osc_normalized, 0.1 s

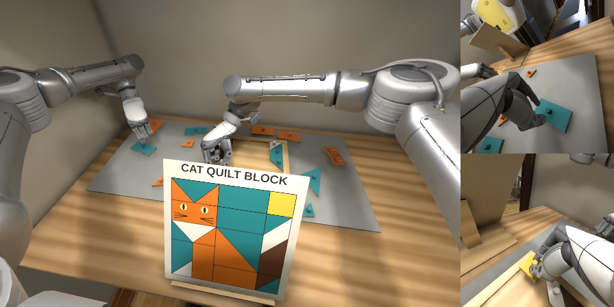R 509 110 84, -34 -15 -93, -40 92 0, 2, tips 16 37 134, 17 62 136, 7 48 74, -11 44 65. L 629 434 63, 0 0 -100, 77 64 0, 11, tips 15 -31 134, 17 -70 136, 6 -47 80, -11 -43 71. Base. Camera 137 15 542, 69 11 -71, 16 -99 0

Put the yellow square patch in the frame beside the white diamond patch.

[0.001, -0.001, -0.041, -0.001, 0.002, -0.056, 0.99, 0.000, 0.000, 0.000, 0.000, 0.000, 0.000, 0.000, 0.000, 0.000, 0.000, 0.000, 0.000, -0.019, 0.021, -0.042, 0.000, 0.000, 0.000, 0.80, 0.000, 0.000, 0.000, 0.000, 0.000, 0.000, 0.000, 0.000, 0.000, 0.000, 0.000, 0.000, 0.000, 0.000, 0.000]
